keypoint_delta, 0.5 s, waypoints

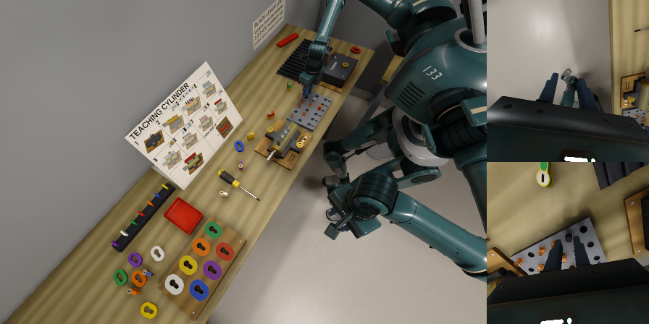R 245 770 765, 0 100 0, 76 0 65, 21. L 215 607 136, 0 100 0, -44 0 90, 36. Base. Camera 823, -6 88 47, 100 7 0

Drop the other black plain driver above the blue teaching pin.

R502519500501500499501500499 L500500500 B500500500
